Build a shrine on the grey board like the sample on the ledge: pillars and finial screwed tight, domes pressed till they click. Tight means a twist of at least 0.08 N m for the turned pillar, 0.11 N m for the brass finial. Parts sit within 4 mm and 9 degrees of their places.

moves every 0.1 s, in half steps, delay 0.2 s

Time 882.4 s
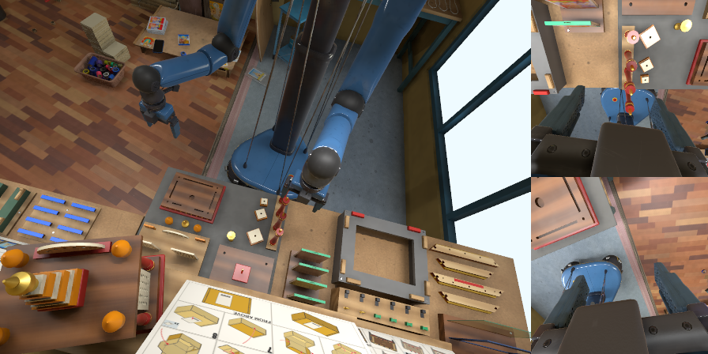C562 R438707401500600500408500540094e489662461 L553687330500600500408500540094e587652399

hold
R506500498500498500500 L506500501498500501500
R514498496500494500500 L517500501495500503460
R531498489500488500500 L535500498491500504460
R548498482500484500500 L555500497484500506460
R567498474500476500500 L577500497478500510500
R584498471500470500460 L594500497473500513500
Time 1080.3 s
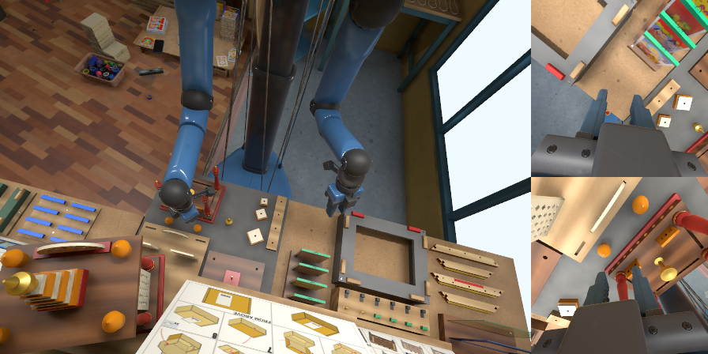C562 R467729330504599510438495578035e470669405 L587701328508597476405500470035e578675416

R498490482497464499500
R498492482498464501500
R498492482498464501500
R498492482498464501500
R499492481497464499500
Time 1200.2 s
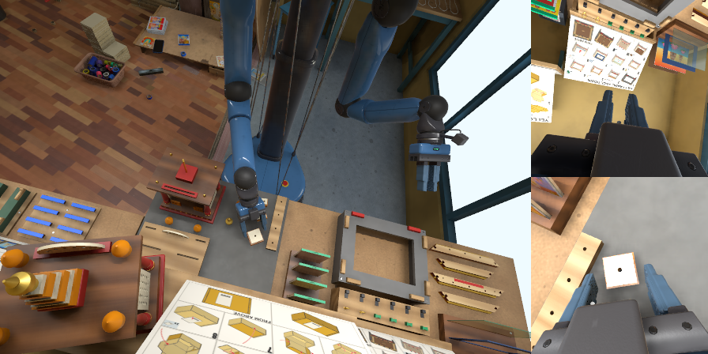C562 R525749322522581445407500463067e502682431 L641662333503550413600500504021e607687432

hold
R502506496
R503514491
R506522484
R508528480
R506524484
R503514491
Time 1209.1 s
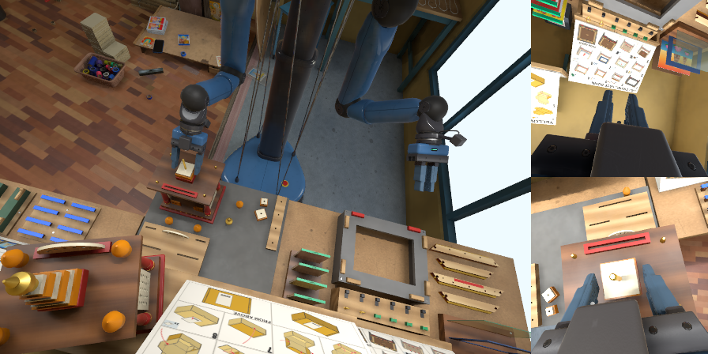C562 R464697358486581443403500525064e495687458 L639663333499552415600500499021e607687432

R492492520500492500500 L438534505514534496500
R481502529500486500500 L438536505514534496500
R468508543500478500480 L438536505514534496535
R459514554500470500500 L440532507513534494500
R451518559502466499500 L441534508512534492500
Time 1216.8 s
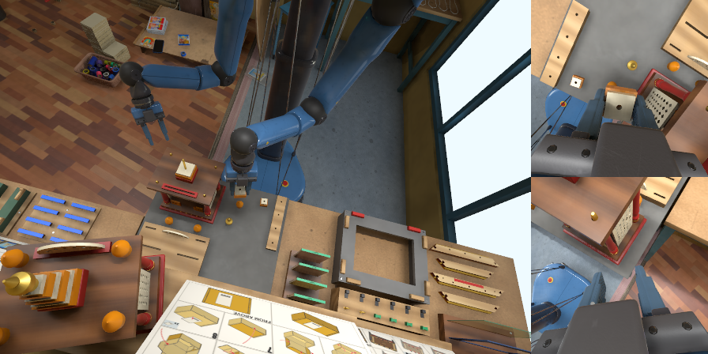C562 R434713392526582449411500454044e487687457 L507709346500597477400498491041e566674409

L432424517501518502500
L430428518500518500500
L426432518500518500500
L422442521502518499500
L421450522502516499500
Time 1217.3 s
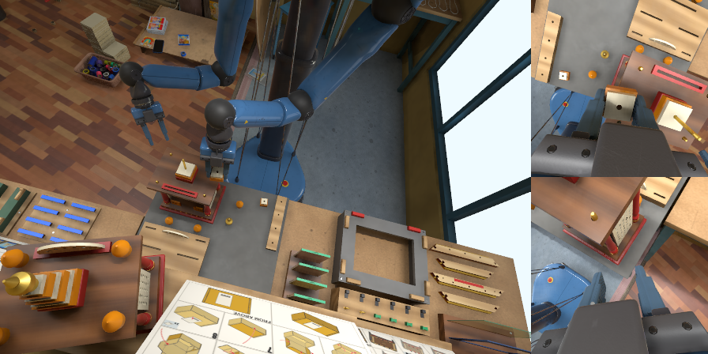C562 R434713392526582449411500454044e487687457 L488688350496597477400497508041e551663405

L427466520501514497500
L438480519501512497500
L457494514502510499500
L474504508
L488512503
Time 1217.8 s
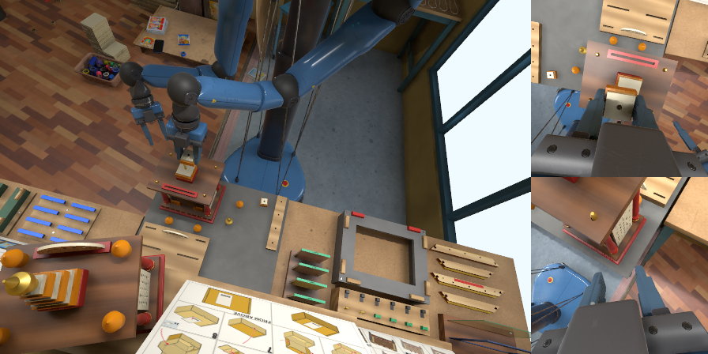C562 R434713392526582449411500454044e487687457 L469677356495598479402500521041e536648404

L496514501
hold
hold
hold
L500500500500502500500
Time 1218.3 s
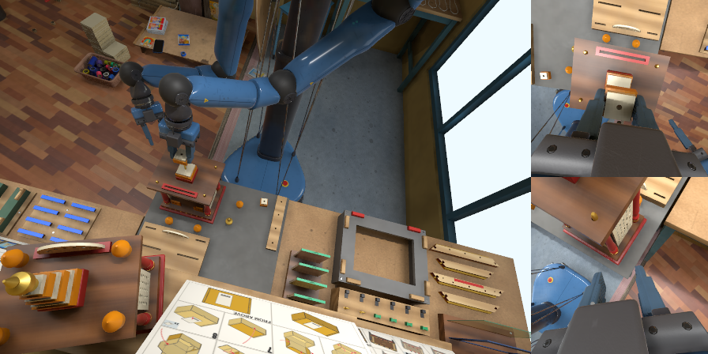C562 R434713392526582449411500454044e487687457 L464679357495598480403500524041e535646404

L502502499
L502504499
L502506499
L500508500
L500510500499500498500
L500510500
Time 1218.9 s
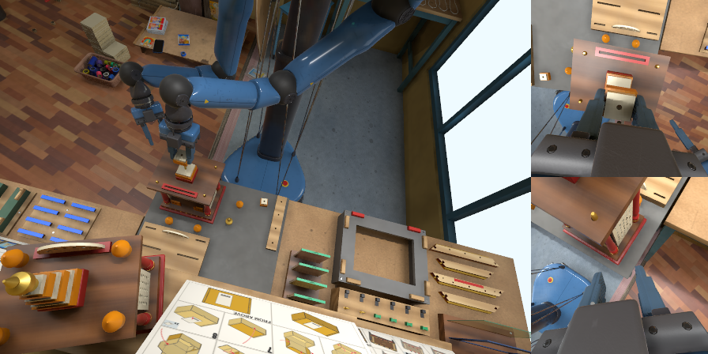C562 R434713392526582449411500454044e487687457 L464680357494598480403500525041e535646404

L500508500
L500508500
L500510500
L501510502
L501510502
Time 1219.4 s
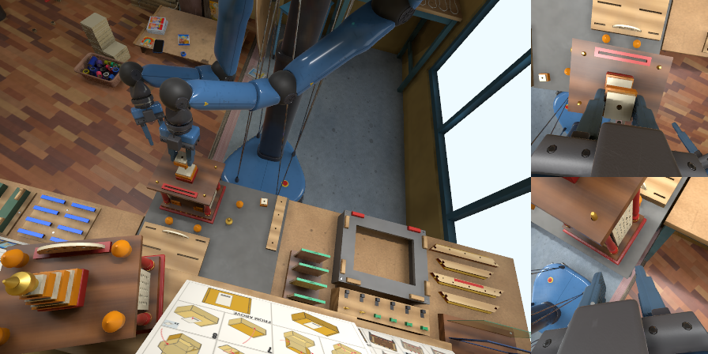C562 R434713392526582449411500454044e487687457 L464683357495598479403500525041e535647404

L500506500
L500502500
hold
hold
L500510500
L500522500
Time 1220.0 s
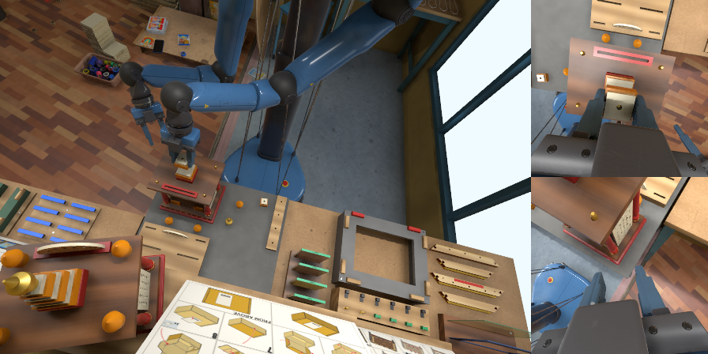C562 R434713392526582449411500454044e487687457 L464685357495598479403500525041e535647405

L501532502
L500536500
L500532500
L500522500500500500513
L501510502
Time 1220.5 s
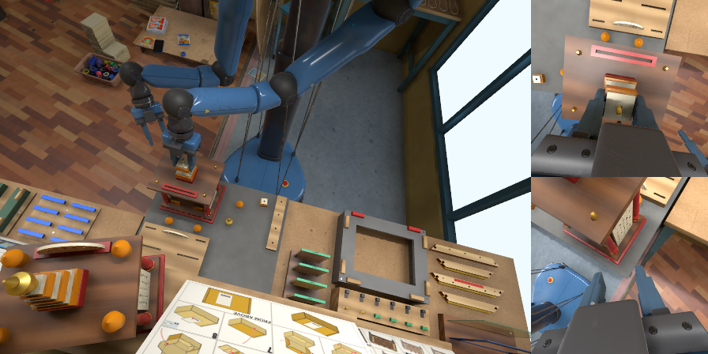C562 R434713392526582449411500454044e487687457 L464691357495598479403501525041e536649405

L501502502
hold
hold
hold
L500498500
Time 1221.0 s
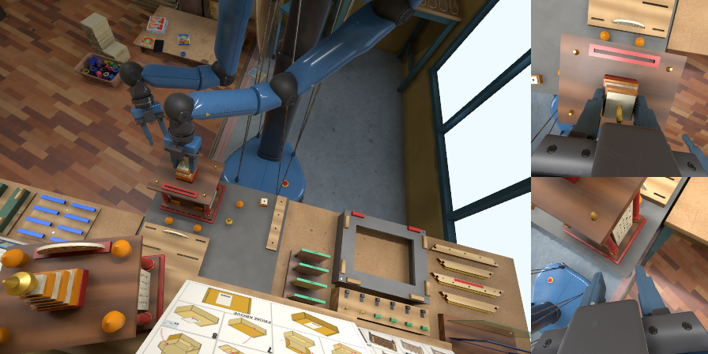C562 R434713392526582449411500454044e487687457 L464695357495598480403501525052e537649405

L501488502
L502476503
L503466508
L504464509
L511472512500502500500
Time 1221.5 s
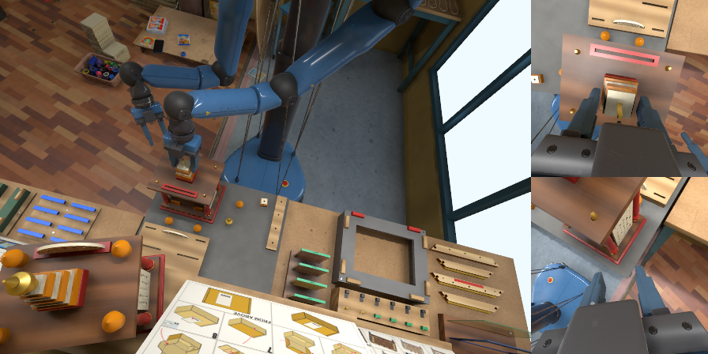C562 R434713392526582449411500454044e487687457 L464692357495598480403501525054e537649405

L522484514498506501500
L543494517499510503500
L564502520499514503491
L583514517499518503500
L593526510499520503500
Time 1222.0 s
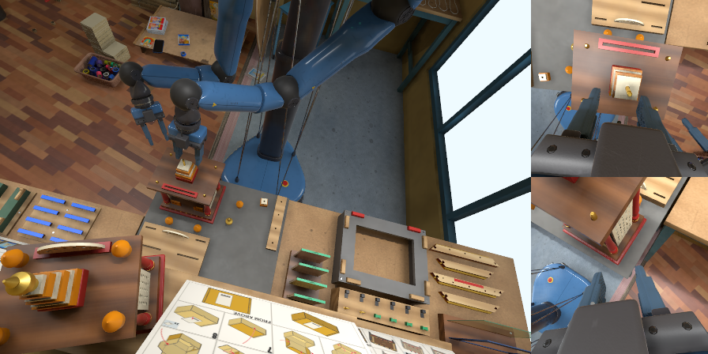C562 R434713392526582449411500454044e487687457 L469686361493598479405499530054e541655408

L595540499498520501500
L592552489497520499500
L580566480497520499500
L572574474497520499500
L560582474499518498500
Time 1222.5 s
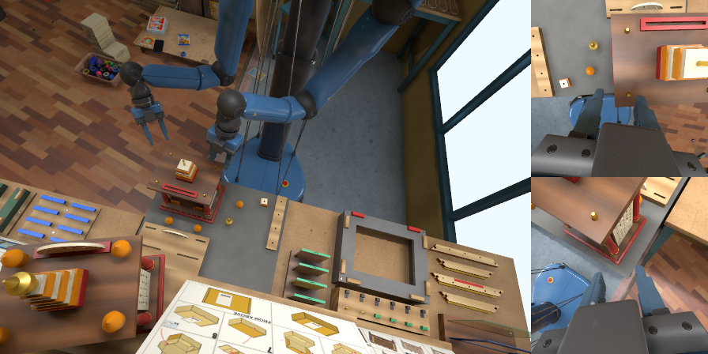C562 R434713392526582449411500454044e487687457 L491693363487597479411498545045e561673413

L549590477499516498500
L539596479499516498500
L527600482497514499500
L514600486497512499500
L507598488498510501500
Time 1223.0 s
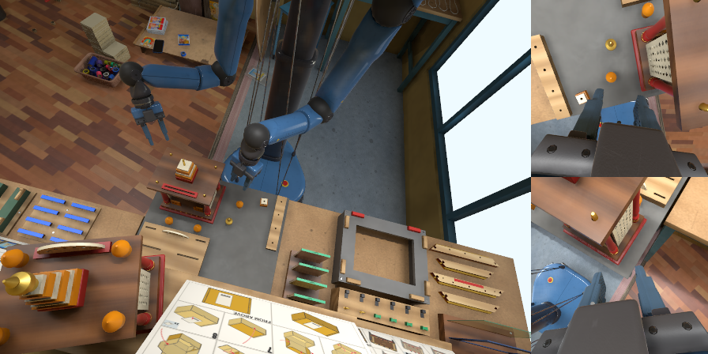C562 R434713392526582449411500454044e487687457 L509718355484597481421499561045e577681417

L501584490500508500500
L497568492
L494544494498502501500
L495526496
L496510498
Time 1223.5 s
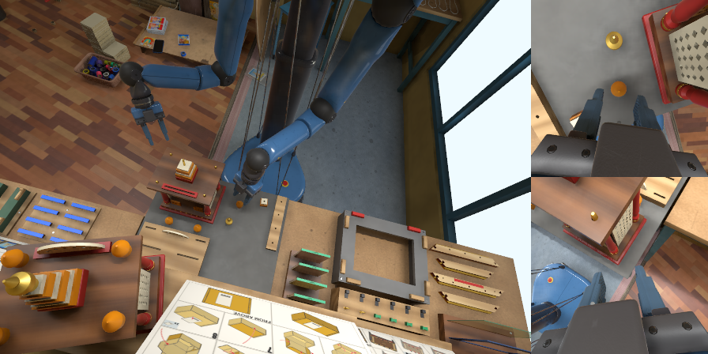C562 R434713392526582449411500454044e487687457 L510743352483597482427500568045e579682417

L500502500
hold
hold
L498508497
L497518495
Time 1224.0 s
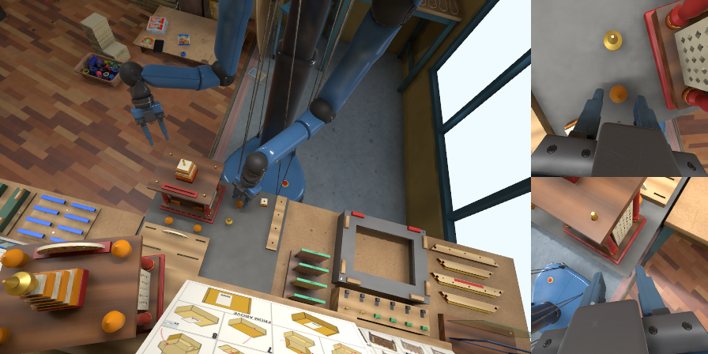C562 R434713392526582449411500454044e487687457 L510747352482597481427500568045e578681417

L494528494
L493536493
L494530494
L497518495
L499508498
